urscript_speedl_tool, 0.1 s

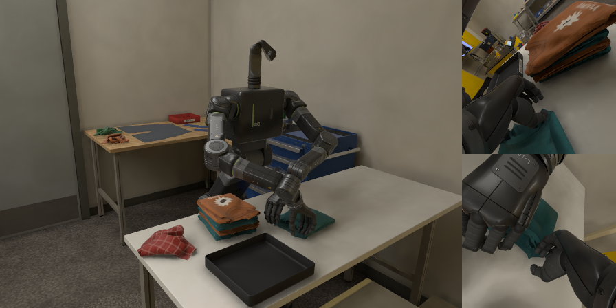R 260 651 1163, -8 100 -6, 78 9 62, 25, tips 15 27 124, 21 67 126, 4 67 125, -13 67 122, -28 69 110. L 181 652 1262, -7 100 -6, 73 9 67, 25, tips 15 -27 124, 21 -67 125, 4 -67 125, -13 -67 122, -27 -69 109. Base. Camera 1482, 0 29 96, 100 -2 0

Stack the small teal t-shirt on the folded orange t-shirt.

speedl(in_tool([0.001, -0.001, -0.029, 0.00, 0.00, 0.00]), a=5) # right
rq_move(180) # right
set_thumb([0.000, -0.010, 0.000]) # right
set_index([0.000, 0.013, 0.000]) # right
set_middle([0.000, 0.000, 0.000]) # right
set_ring([0.000, 0.000, 0.000]) # right
set_little([0.000, 0.000, 0.000]) # right
speedl(in_tool([0.003, 0.003, -0.028, -0.06, 0.02, 0.00]), a=5) # left
rq_move(182) # left
set_thumb([0.000, 0.000, 0.000]) # left
set_index([0.000, 0.000, 0.000]) # left
set_middle([0.000, 0.000, 0.000]) # left
set_ring([0.000, 0.000, 0.000]) # left
set_little([0.000, 0.000, 0.000]) # left
set_base([0.000, 0.000, 0.00])
